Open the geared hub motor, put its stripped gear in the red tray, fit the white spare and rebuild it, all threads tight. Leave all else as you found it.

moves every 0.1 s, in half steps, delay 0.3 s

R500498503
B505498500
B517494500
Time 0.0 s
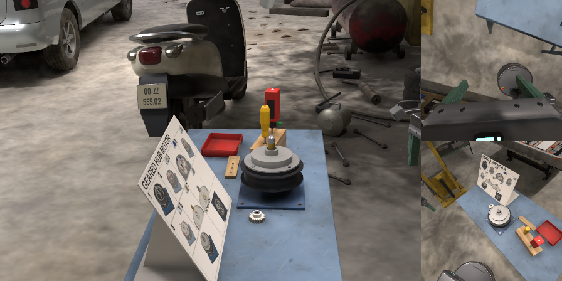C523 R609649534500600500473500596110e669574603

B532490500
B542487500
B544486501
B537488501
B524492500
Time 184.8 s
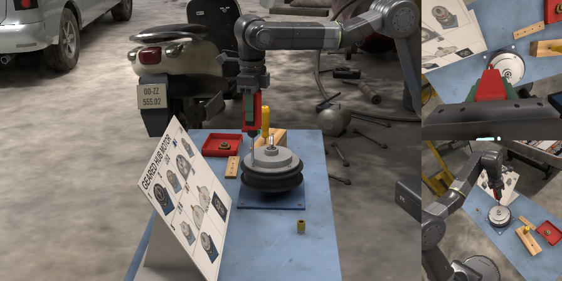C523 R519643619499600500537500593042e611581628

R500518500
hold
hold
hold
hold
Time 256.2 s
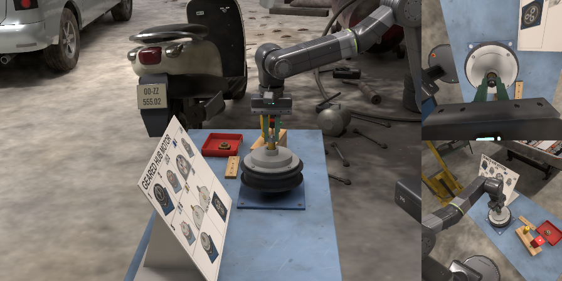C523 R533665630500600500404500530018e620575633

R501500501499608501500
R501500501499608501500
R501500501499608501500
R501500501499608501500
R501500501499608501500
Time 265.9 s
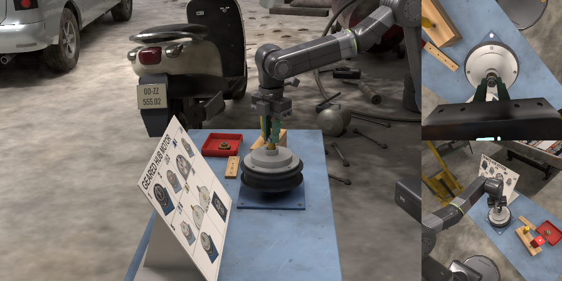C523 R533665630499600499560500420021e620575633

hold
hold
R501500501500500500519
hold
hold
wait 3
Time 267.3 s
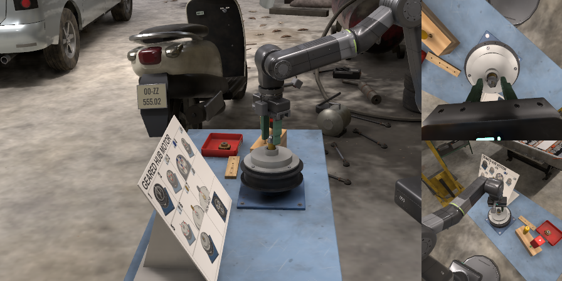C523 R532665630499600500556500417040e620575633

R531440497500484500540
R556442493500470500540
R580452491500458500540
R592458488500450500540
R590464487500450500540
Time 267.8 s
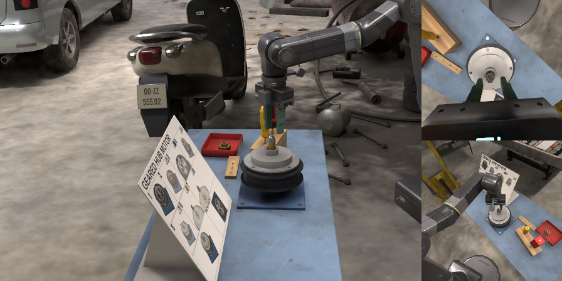C523 R536656630499600500561500420040e626573634

R569476492501462499540
R545484496501476499531
R521492498
hold
hold
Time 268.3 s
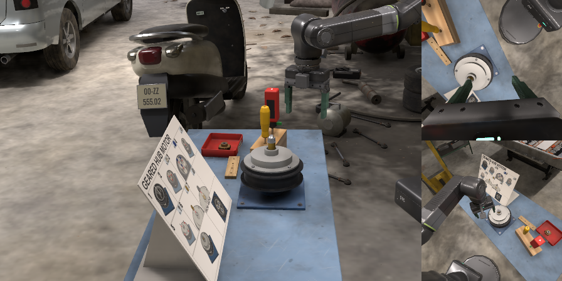C523 R559645627499600500589501454109e649565638

hold
hold
hold
hold
hold
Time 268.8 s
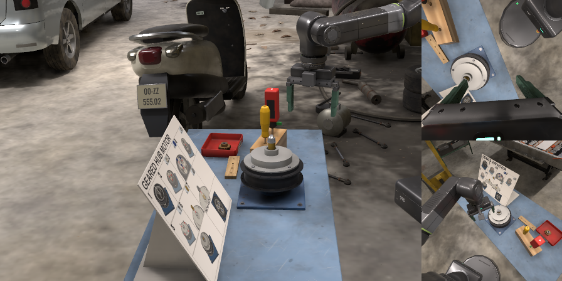C523 R560644627500600500590500456110e650565638

hold
R503500500500498500500
hold
hold
hold
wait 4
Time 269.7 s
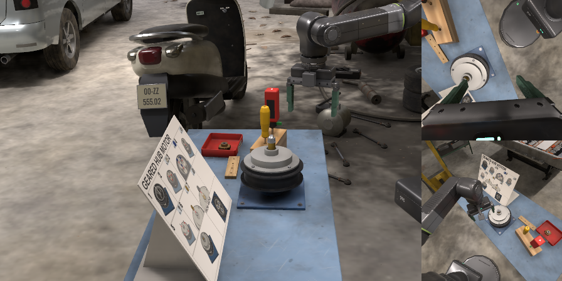C523 R560644627500600500590500456110e650565638

hold
hold
hold
hold
hold
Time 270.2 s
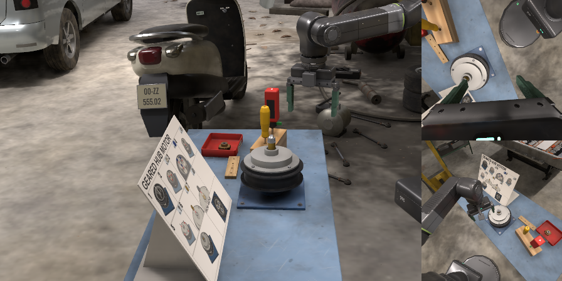C523 R560644627500600500590500456110e650565638

done
